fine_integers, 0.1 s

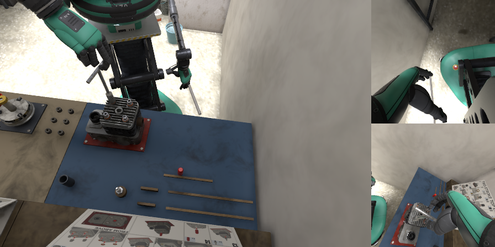R 368 -106 1130, -7 -8 -99, 61 78 -11, 27, tips 15 26 124, 24 67 126, 6 67 126, -10 41 65, -22 39 59. L 74 213 636, -60 -27 -76, -63 -43 65, 96, tips 15 12 123, 21 -106 124, 4 -106 125, -13 -107 122, -28 -104 102. Base. Camera 811 -29 1522, -44 20 -87, 31 95 6
36802,-10565,113013,-10099,-29266,1525,2657,1492,2560,12439,2433,6704,12551,574,6731,12555,-987,4105,6467,-2163,3907,5916,7368,21265,63559,22016,-12153,-5603,9600,1507,1202,12308,2111,-10569,12423,396,-10622,12529,-1255,-10689,12155,-2812,-10441,10220,0,0,0

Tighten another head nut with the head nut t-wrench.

37140,-10613,113003,-10289,-29124,1829,2594,1491,2589,12452,2464,6721,12539,598,6696,12570,-992,4107,6465,-2151,3929,5921,7336,21244,63565,22020,-12154,-5599,9600,1507,1198,12309,2112,-10566,12424,396,-10619,12530,-1256,-10691,12154,-2813,-10440,10221,0,0,0
